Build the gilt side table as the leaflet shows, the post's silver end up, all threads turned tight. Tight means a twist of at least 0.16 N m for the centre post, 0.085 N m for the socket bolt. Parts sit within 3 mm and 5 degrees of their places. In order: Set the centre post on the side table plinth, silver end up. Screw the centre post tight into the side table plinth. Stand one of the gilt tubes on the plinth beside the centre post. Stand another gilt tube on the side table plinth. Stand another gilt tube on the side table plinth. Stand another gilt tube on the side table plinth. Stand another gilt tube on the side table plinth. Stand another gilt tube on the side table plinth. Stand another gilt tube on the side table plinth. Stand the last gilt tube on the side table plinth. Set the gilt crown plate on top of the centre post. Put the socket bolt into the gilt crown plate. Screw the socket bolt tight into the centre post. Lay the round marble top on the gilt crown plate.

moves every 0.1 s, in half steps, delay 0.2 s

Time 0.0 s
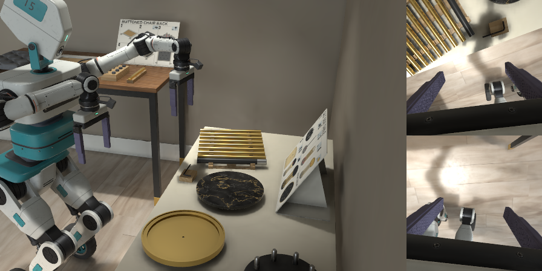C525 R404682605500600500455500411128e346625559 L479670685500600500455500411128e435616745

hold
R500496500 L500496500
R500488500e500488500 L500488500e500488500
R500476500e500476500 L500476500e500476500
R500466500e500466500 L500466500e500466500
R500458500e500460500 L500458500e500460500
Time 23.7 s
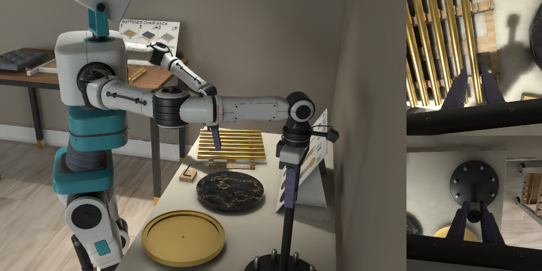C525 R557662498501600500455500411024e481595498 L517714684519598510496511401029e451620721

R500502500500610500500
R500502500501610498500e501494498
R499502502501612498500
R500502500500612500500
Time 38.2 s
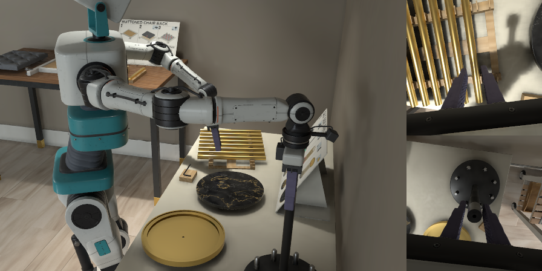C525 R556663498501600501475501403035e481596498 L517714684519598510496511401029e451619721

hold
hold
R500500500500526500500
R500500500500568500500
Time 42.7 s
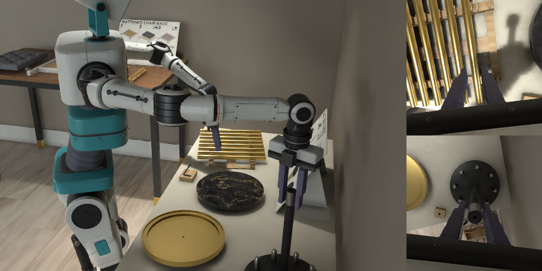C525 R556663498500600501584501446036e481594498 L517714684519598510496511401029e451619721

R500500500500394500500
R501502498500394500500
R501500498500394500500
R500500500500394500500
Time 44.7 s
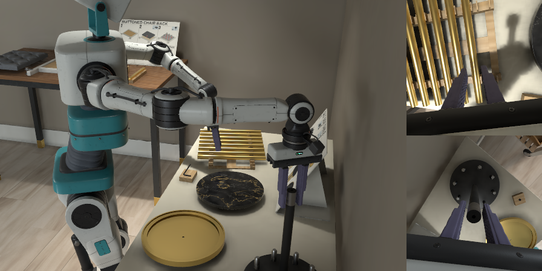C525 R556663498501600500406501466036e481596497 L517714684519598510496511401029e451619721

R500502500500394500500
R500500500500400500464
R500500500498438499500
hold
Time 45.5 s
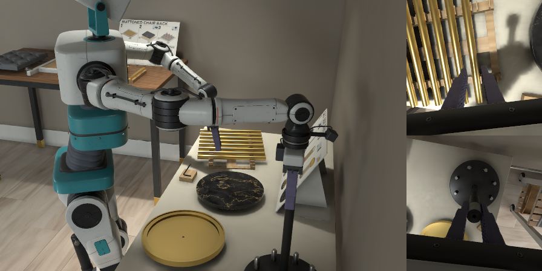C525 R556663498501600500476501403024e480596497 L517714684519598510496511401029e451619721

R500500500502544501500
R500500500502584501500e501492503
R500500500502604501500
R500500500502606501500
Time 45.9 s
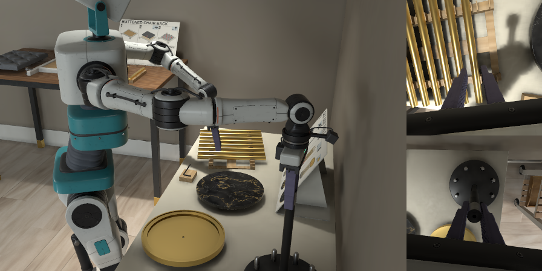C525 R556663498501600500454500411024e481596497 L517714684519598510496511401029e451619721

R500500500501606498500
R500500500501606498500
R500500500501608498500
R498500499501608498500
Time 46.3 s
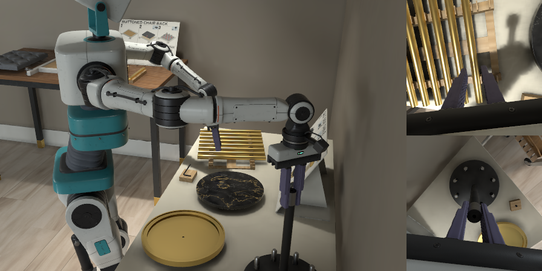C525 R556663498501600499404500472024e481595498 L517714684519598510496511401029e451619721

R498500499501606498500
R498500499501606498500
R498500499501606498500e496492498
R498500499501606498500
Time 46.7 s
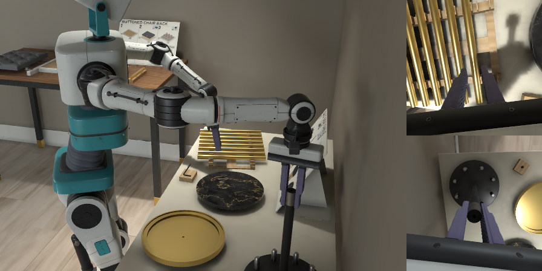C525 R557663498500600499414500550024e481596498 L517714684519598510496511401029e451619721

R497500501499606497500
R496500500498606499500
R496500500498606499500
R496500500498608499500
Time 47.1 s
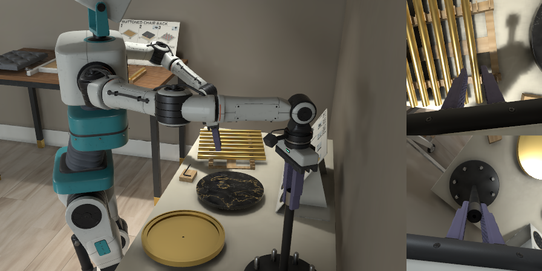C525 R557663498499600500477500597024e482595499 L517714684519598510496511401029e451619721

R496500500498606499500
R495500502498606499500
R496500503500606500500
R496500503499606502500
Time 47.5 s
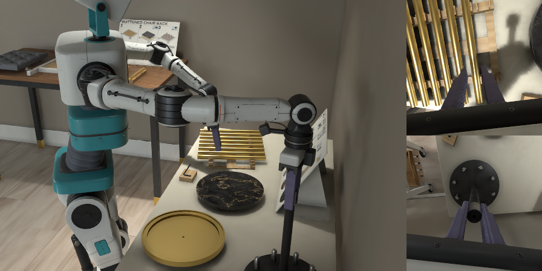C525 R557663498499600500555500584024e482595499 L517714684519598510496511401029e451619721

R496500503499606502500e497494501
R496500503499606502500
R498500504499606502500
R498500504499606502500
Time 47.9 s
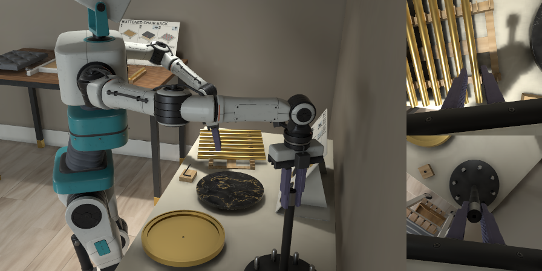C525 R557663498500600501599500517024e482595499 L517714684519598510496511401029e451619721

R498500504500606500500
R498500504500606500500
R498500504502606501500e500492500
R499500502502598501500
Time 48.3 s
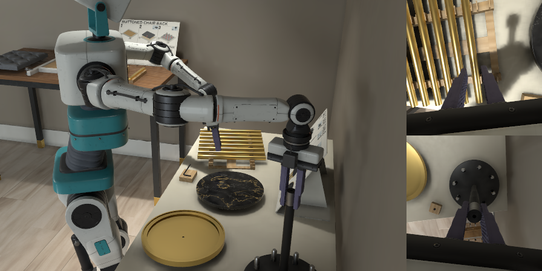C525 R556663498500600501580500440024e481594498 L517714684519598510496511401029e451619721

R501500503502562501500
hold
hold
hold
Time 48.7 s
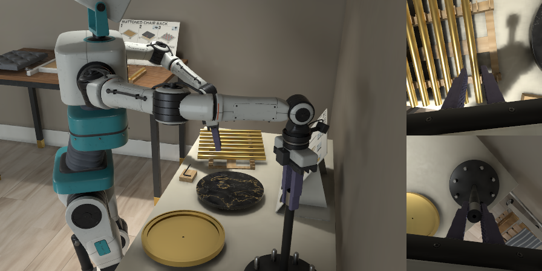C525 R556663498501600500535500406024e481593498 L517714684519598510496511401029e451619721

R499500502502500501512
hold
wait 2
R500500500
hold
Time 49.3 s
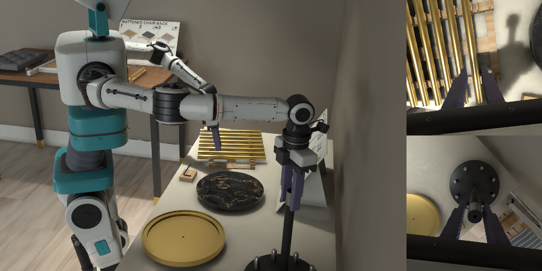C525 R556663498500600501535501406036e481593498 L517714684519598510496511401029e451619721

R500500500500476500500
R500500500500434500500
R498500499500404500500
R500500500500396500500
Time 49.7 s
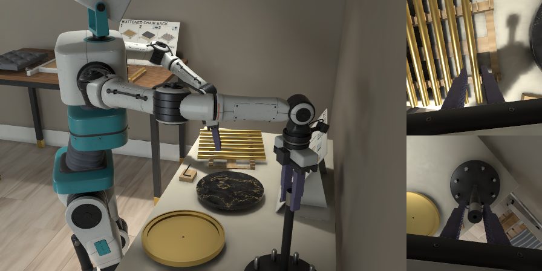C525 R556663498500600501541501409036e481593498 L517714684519598510496511401029e451619721

R500500500498396499500
R500500500498394499500
R499500497500394500500
R500500500500396500500
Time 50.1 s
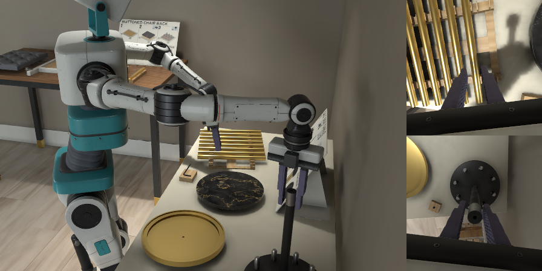C525 R556663498500600501593501462036e481594499 L517714684519598510496511401029e451619721

R500500500500396500500
R500500500500394500500e504496502
R500500500500394500500
R502498501500396500500
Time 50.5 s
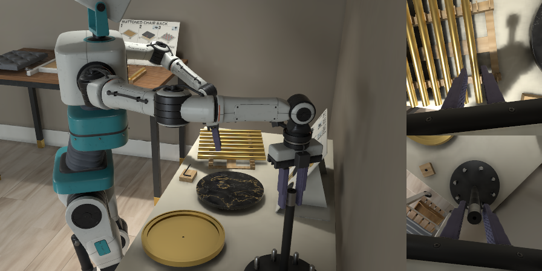C525 R556663498499600500591501541036e482595499 L517714684519598510496511401029e451619721

R501500498500396500500
R501500498500396500500
R498500499500396500500
R500500500500394500500
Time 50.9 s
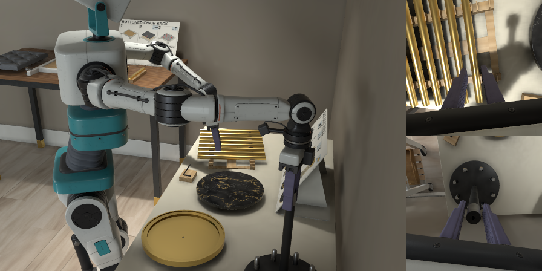C525 R556663498499600499534501594036e482595499 L517714684519598510496511401029e451619721

R500500500500394500500
R500502500500396500500
R500502500500420500464e498494499
R500500500500462500500
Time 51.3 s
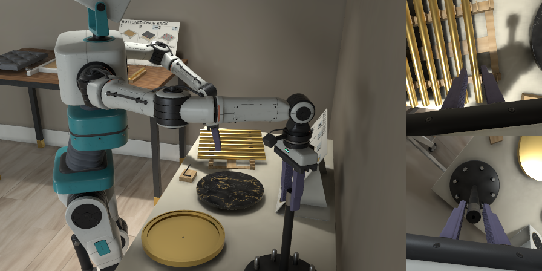C525 R556663498500600499456501590036e481595498 L517714684519598510496511401029e451619721

R500498500500490500500
hold
R499500502
hold
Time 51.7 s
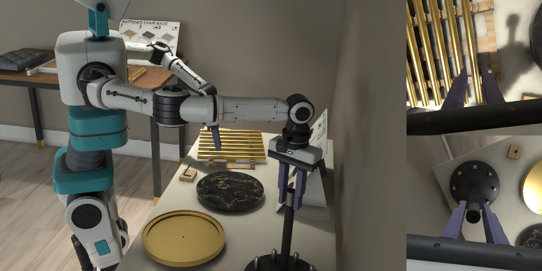C525 R557663498501600499426501568025e481595498 L517714684519598510496511401029e451619721

R499500502500524500500
R499500502500568500500
R499500502500596500500
R499500502500606500500
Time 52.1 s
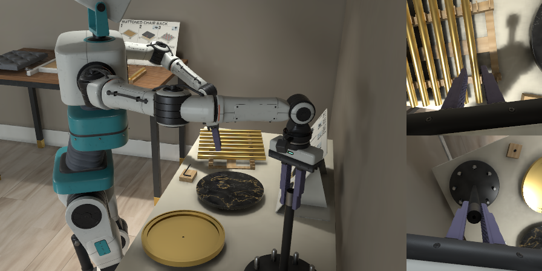C525 R556663498500600499431500573025e481595498 L517714684519598510496511401029e451619721

R499500502498606499500
R499500502498606499500
R499500502500606500500
R497500501500604500500
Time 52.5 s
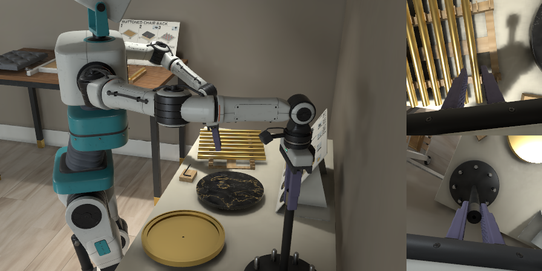C525 R556663498499600500501500600025e482595499 L517714684519598510496511401029e451619721

R499500502500604500500
R499500502500606500500e502492501
R499500502500606500500
R497500501499604502500
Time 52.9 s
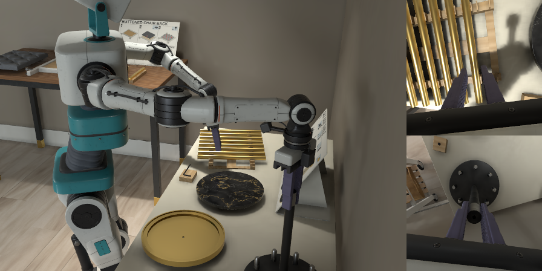C525 R556664498499600500572500569025e482595499 L517714684519598510496511401029e451619721

R497500501499604502500
R497500501500606500500
R497500501500608500500
R498500499499608502500
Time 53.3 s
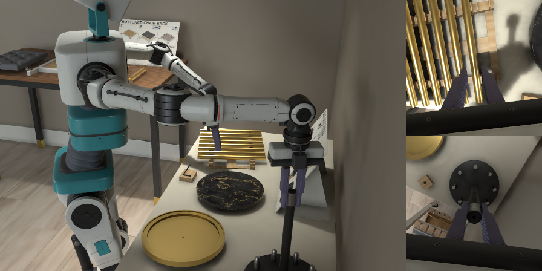C525 R557664498500600501600500497025e481594498 L517714684519598510496511401029e451619721

R496500498501608503500
R496500498502610501500
R496500500502586501500
R497500501502542501500e504492502
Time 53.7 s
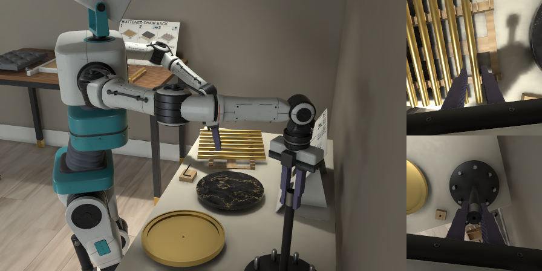C525 R557664498501600501568500427024e481594498 L517714684519598510496511401029e451619721

hold
hold
hold
L502522501
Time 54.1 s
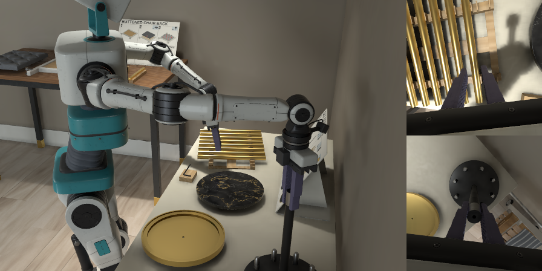C525 R557664498501600501536500407024e481593498 L517714684519598510496511401029e451619721

L504542505500502500500
L503550506
L502548505
L500544504
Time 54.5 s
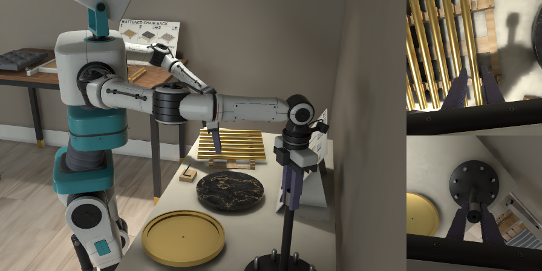C525 R557664498501600500536500407024e481593498 L518719685518598510495511401029e452622720

L500536504
L499520502
hold
hold
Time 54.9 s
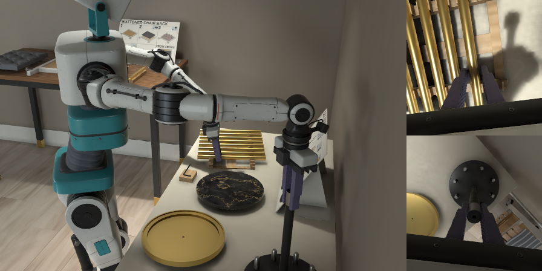C525 R557664498501600500536500407024e481593498 L518729686518598510495511401029e452627718

R499500502501504503512 L499500502500500500471
hold
hold
hold
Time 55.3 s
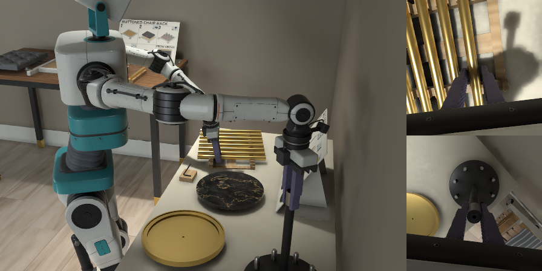C525 R557664498500600500536500407024e481593498 L518729686519598510495511401029e452627717

R500492500500500500514 L500494500
R500450500 L500462500
R498410504501498498500 L501426498500498500500e501458519
R494418519504480497500 L501412498504482505500e516452504
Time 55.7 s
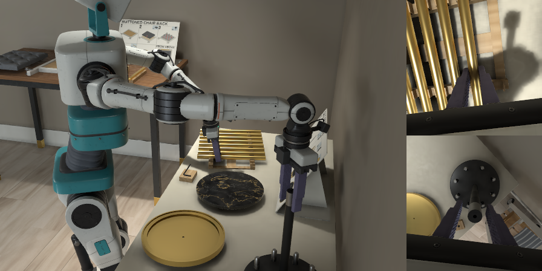C525 R556662498500600501535501406050e481593498 L518728686518598510495511401019e452627718

R487452536504462497500 L498418495508466514500
R480472566504454497500 L502424476505456516500
R472476594505454496500 L505426457497452514500
R467478607505458496500 L506430435489452512500
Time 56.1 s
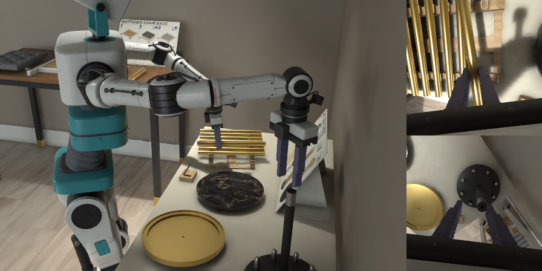C525 R555647504502600503552502415050e479588497 L518710685509598516512515402019e454619718

R465480611505462498500 L508436418481452510500
R465482611505466498500 L511444401476454507500e524490465
R464484612505468498500 L511450392471456507500e520492468
R464484612505470498500 L510452385468458505500e519498469
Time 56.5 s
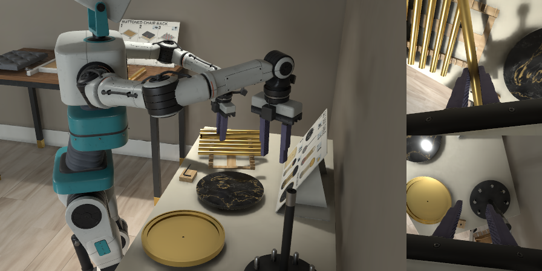C525 R547642527504600507576502435050e476587495 L519696670495600506546508412019e462615709

R466484613505470498500 L511456383466460504500e510506478
R466484613505470498500 L510460380463462505500e510512478
R464484612505470498500e525478534 L511462383461464504500e507514483
R465482611505470498500 L512462386461466504500
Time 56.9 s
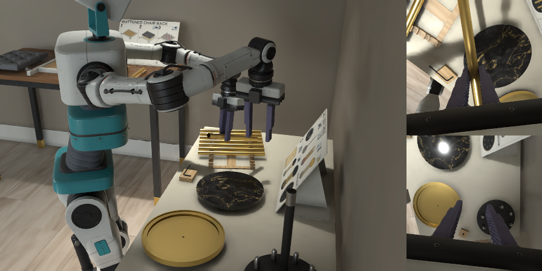C525 R539638552504599510589501455050e479584498 L521686644492598479572491431019e466615703

R464482612504470497500 L511462388459466505500
R462482611504468497500 L510466394458466507500
R467482603505468498500 L511466401458468507500
R479490564504480500500 L510466407458468507500
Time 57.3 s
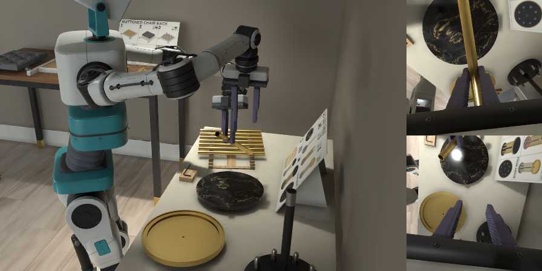C525 R531635577503599513597500477050e485580507 L524678618497586449588478457019e466619699

L508466413457470508500e487538500
L509466425457472508500
L509468434456472510500
L507468445455472512500
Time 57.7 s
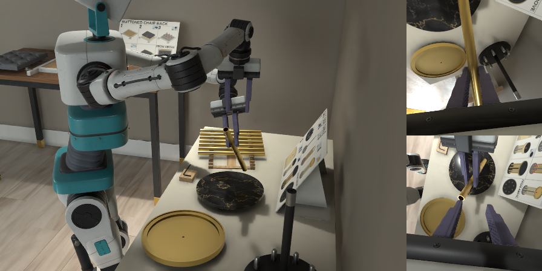C525 R528633588502599515599500489050e489578514 L526670599507566425596475487019e464628697

L507468454456472515500
L506468464456474515500
L504466475457476515500
L504460489466482513500
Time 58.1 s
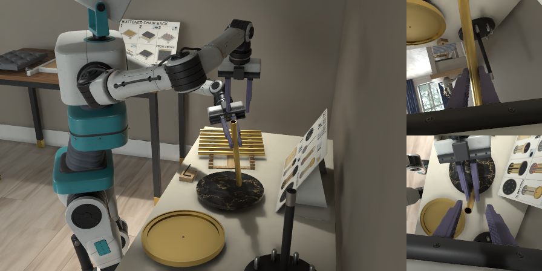C525 R528633588501599516599500489050e489578514 L528663587520539410598486515019e459640697

L505450496475488509500
L503438499486494504500
R500498500500500500460 L498434499
R500498500500500500460 L498456499
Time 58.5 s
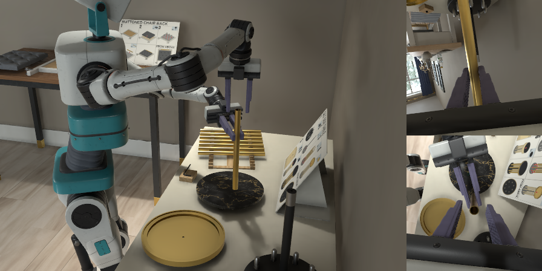C525 R528633588501599516599500488050e489578514 L529654584528519406596500529019e453648696

R499500502500498500460
R500500500500498500460 L500498500
R500500500500500500475
hold
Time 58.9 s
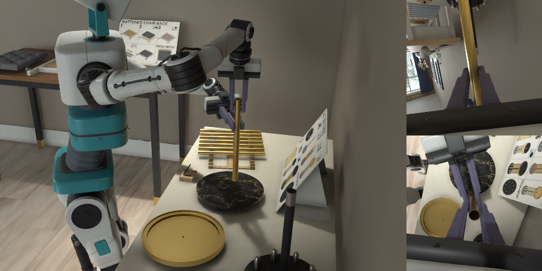C525 R528633588501599516599500489019e489578514 L529646584529518406596500529019e455645698

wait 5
R500500500500500500500
hold
hold
L500500500500500500511
hold
hold
hold
hold
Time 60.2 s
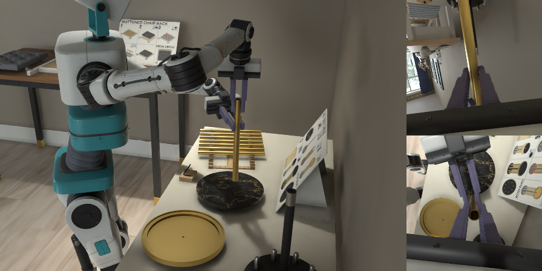C525 R528633588502599516599500489019e489578514 L529646584528518406596500529019e455644698

hold
L492496523
L479488564501502498500e476492553
R496500477500506500500 L475492580508512493500
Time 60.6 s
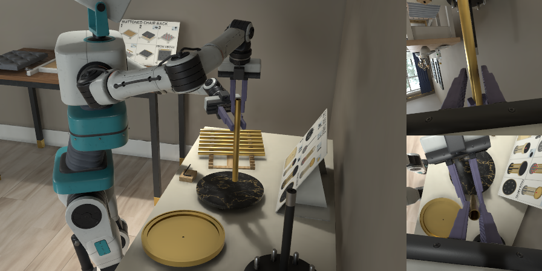C525 R528633588501599516599500489019e489578514 L528646585528518406596500529030e455644698

R492506436500518500500 L478504561519526485500
R492510402500526500500 L483518543528534479500
R493512391500528500500 L485530544530536478500
R495512397500526500500e443520433 L485540558529536477500
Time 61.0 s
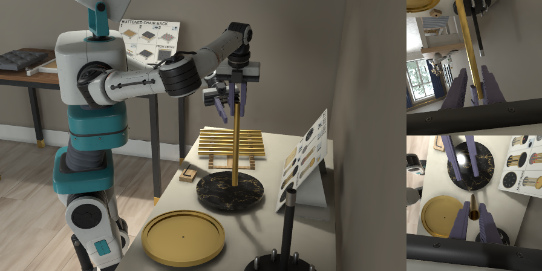C525 R527634579503599515598500480019e486579508 L524646599519526405598490516030e451642707

R497512401499524502500 L485548569530536475500
R501512398499524502500 L487554575531536476500
R503514394499526502500 L488560580531534476500
R505512395500526500500 L490564586531534476500
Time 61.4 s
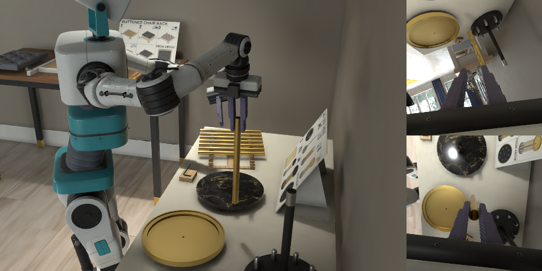C525 R526637556506599515592500461019e474585493 L521655612500545411595471486030e455636708

R505512398498524499500 L491566591531534476500
R510512398498524499500 L491568595531532476500
R514512398499526502500 L492572598532532474500e496478520
R517512398499526502500 L496570600532532474500
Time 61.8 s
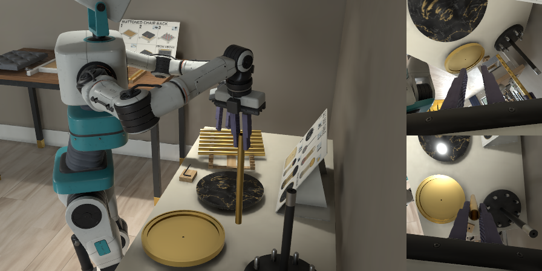C525 R527640533509599513583500444019e462592484 L518669632489565425581462455030e456631709

R519514399498526499500 L496570603533532477500
R525512400498528499500 L496568600533532477500
R531512401498530499500 L497566601534532475500
R537512404498532499500 L499564598534532475500
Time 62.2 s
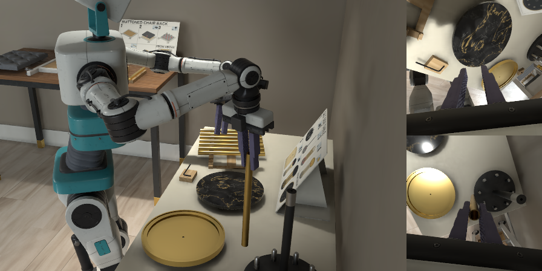C525 R531643510511599511570500429019e455596480 L517685654487583446559463428030e455628713

R544512408498532499500 L499562593534530475500
R556510414498534499500e535480519 L501558585534530475500
R569510424498540499500 L503554579533530477500e480494523
R580504441499540497500 L504548568532528479500
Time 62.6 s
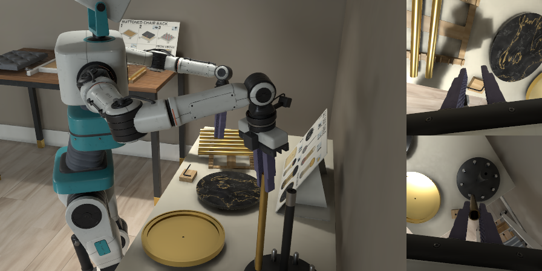C525 R540646489513599509551501414019e457596481 L517699675494596472533475409030e451627718

R582504467498536499500 L504540555531526481500
R579502484496532498500 L503538545529526480500
R550500496496520498500 L504538539530526478500
R520496502 L505534528531526481500
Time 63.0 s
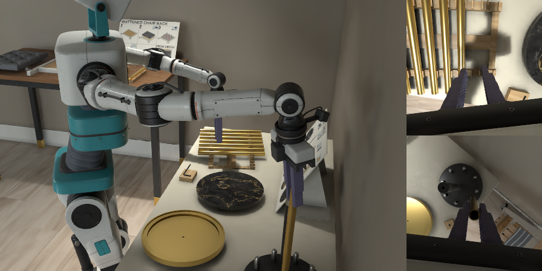C525 R556648478514599505524502403019e472591490 L518709689506600496510495401030e447627723

L504518514520516488500
hold
R501500503500500500500
R501498503 L499500502500500500500
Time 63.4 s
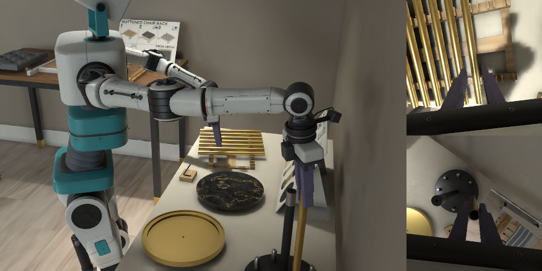C525 R561648477516599503519500402019e479590496 L519714694518598511495512401030e444628724

hold
L498500499
hold
hold
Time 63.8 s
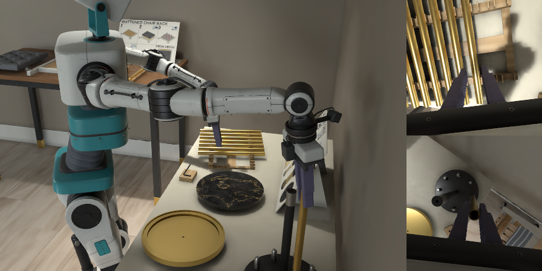C525 R561648477515599503518500402019e479590497 L518714694519598511495513401030e444628724

R500496500
hold
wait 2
R500508500 L501520503
R498518499 L502542505
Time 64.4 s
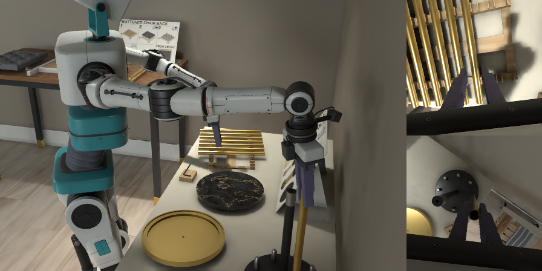C525 R561648477515599503519500402019e479590497 L518714694518598511495513401030e444628724

R498522499 L502550505
R499520502 L500548504
R497520501 L500542504
R498520499 L500536504
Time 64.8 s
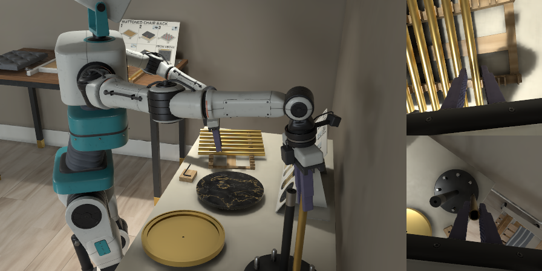C525 R561651477516599503519500402019e478591496 L519722695518598511495513401030e444632722

R500512500 L500520504
R500504500500500500500
L500500500
hold
